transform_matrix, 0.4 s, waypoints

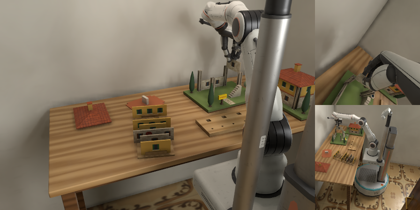R 690 -290 189, -4 -7 -100, 9 -99 7, 0, tips 21 56 176, 34 78 177, 9 77 178, -14 61 80, -31 58 74. Base. Camera -460 531 621, 84 -29 -46, -34 -94 -3
matrix: 0.995 0.092 -0.035 0.690 0.089 -0.993 -0.074 -0.290 -0.042 0.071 -0.997 0.189; gripper: 0.000; thumb: 0.021 0.056 0.176; index: 0.034 0.078 0.177; middle: 0.009 0.077 0.178; ring: -0.014 0.061 0.080; little: -0.031 0.058 0.074
base: 0.000 0.000 0.000

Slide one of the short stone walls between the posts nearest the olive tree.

matrix: 0.994 0.106 -0.012 0.689 0.105 -0.992 -0.075 -0.290 -0.020 0.073 -0.997 0.141; thumb: 0.021 0.069 0.172; index: 0.032 0.072 0.175; middle: 0.009 0.070 0.175; little: -0.030 0.058 0.074
